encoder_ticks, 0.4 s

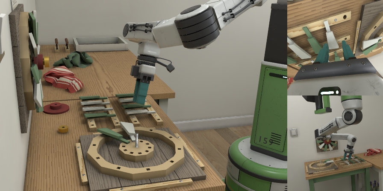R joints -3 73 108 115 -51 -93 -79, 593 -282 71, 33 5 -94, 57 79 24, 44. Torso joints 479. Base. Camera 1448 435 483, -73 -59 -33, -64 77 2
2015,2882,3276,3352,1468,990,1145,44,479,0,0,2048

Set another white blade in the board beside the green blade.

2018,2869,3282,3342,1479,994,1138,44,479,0,0,2048
